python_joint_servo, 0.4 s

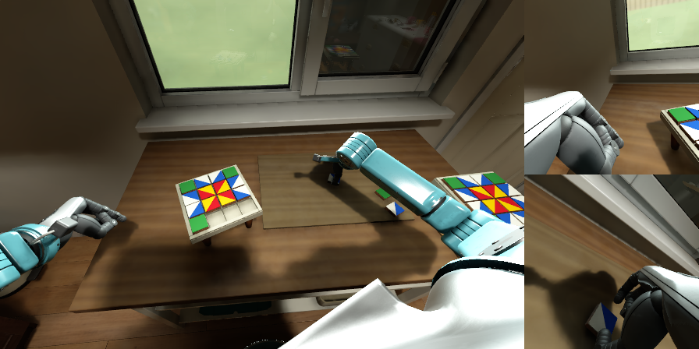R joints 10 49 -3 107 18 -83 64, 456 -482 813, -1 2 -100, 65 -76 -2, 27, tips 16 18 107, 16 76 108, 7 44 74. L joints 81 57 -89 126 30 -53 108, 503 127 938, 13 -54 -83, -98 -18 -4, 0, tips 21 -44 80, 18 -47 124, 6 -43 74. Torso joints 283. Base. Head -28 47. Camera 148 -37 1337, 60 -32 -73, -47 -88 0
right.servo_j([0.168, 0.850, -0.059, 1.864, 0.306, -1.456, 1.109])
right.gripper.move(0.027)
right.move_thumb(0.016, 0.018, 0.107)
right.move_index(0.016, 0.076, 0.108)
right.move_middle(0.007, 0.044, 0.074)
left.servo_j([1.406, 0.989, -1.561, 2.201, 0.530, -0.925, 1.891])
left.gripper.move(0.000)
left.move_thumb(0.021, -0.044, 0.080)
left.move_index(0.018, -0.047, 0.124)
left.move_middle(0.006, -0.043, 0.074)
torso.move(0.283)
base.move(0.000, 0.000, 0.000)
head.move(-0.487, 0.822)

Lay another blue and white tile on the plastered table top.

right.servo_j([0.177, 0.835, -0.071, 1.838, 0.279, -1.456, 1.122])
right.move_index(0.016, 0.075, 0.108)
left.move_thumb(0.022, -0.045, 0.081)
left.move_index(0.018, -0.047, 0.125)
head.move(-0.490, 0.822)
